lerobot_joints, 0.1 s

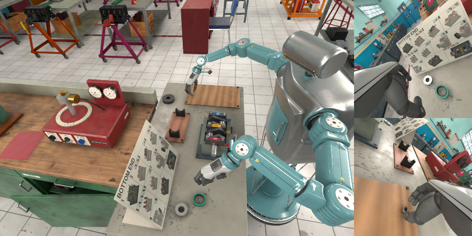R joints 98 59 -109 66 128 -45 -51, 586 -408 39, 0 0 -100, 75 66 0, 27, tips 15 26 125, 24 68 125, 6 68 125. L joints 103 74 -82 114 66 -82 58, 508 384 203, 0 0 -100, -95 -31 0, 31, tips 16 -15 108, 16 -79 109, 6 -44 74. Torso joints 287. Base. Camera 561 781 938, 9 -71 -70, -100 -6 -7
{"right_j1.pos": 98.3, "right_j2.pos": 59.1, "right_j3.pos": -109.5, "right_j4.pos": 66.1, "right_j5.pos": 127.5, "right_j6.pos": -44.9, "right_j7.pos": -51.3, "right_grip.pos": 28, "right_thumb_x.pos": 15.2, "right_thumb_y.pos": 26.3, "right_thumb_z.pos": 124.5, "right_index_x.pos": 23.6, "right_index_y.pos": 67.8, "right_index_z.pos": 124.9, "right_middle_x.pos": 6.1, "right_middle_y.pos": 68.0, "right_middle_z.pos": 125.4, "left_j1.pos": 103.4, "left_j2.pos": 74.1, "left_j3.pos": -81.6, "left_j4.pos": 114.2, "left_j5.pos": 65.6, "left_j6.pos": -82.0, "left_j7.pos": 58.2, "left_grip.pos": 33, "left_thumb_x.pos": 16.0, "left_thumb_y.pos": -15.0, "left_thumb_z.pos": 107.8, "left_index_x.pos": 15.9, "left_index_y.pos": -79.1, "left_index_z.pos": 108.6, "left_middle_x.pos": 6.2, "left_middle_y.pos": -43.5, "left_middle_z.pos": 74.2, "t1.pos": 287.3, "forward.pos": 0.0, "left.pos": 0.0, "turn_left.pos": 0.0}

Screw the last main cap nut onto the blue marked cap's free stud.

{"right_j1.pos": 97.3, "right_j2.pos": 58.8, "right_j3.pos": -109.2, "right_j4.pos": 65.6, "right_j5.pos": 127.8, "right_j6.pos": -44.4, "right_j7.pos": -51.9, "right_grip.pos": 28, "right_thumb_x.pos": 15.1, "right_thumb_y.pos": 26.4, "right_thumb_z.pos": 124.5, "right_index_x.pos": 23.6, "right_index_y.pos": 67.8, "right_index_z.pos": 124.9, "right_middle_x.pos": 6.1, "right_middle_y.pos": 67.8, "right_middle_z.pos": 125.5, "left_j1.pos": 103.4, "left_j2.pos": 74.0, "left_j3.pos": -81.6, "left_j4.pos": 114.1, "left_j5.pos": 65.6, "left_j6.pos": -82.0, "left_j7.pos": 58.2, "left_grip.pos": 32, "left_thumb_x.pos": 16.0, "left_thumb_y.pos": -14.9, "left_thumb_z.pos": 107.9, "left_index_x.pos": 15.6, "left_index_y.pos": -78.6, "left_index_z.pos": 108.8, "left_middle_x.pos": 6.2, "left_middle_y.pos": -43.5, "left_middle_z.pos": 74.1, "t1.pos": 287.3, "forward.pos": 0.2, "left.pos": 0.0, "turn_left.pos": 0.0}
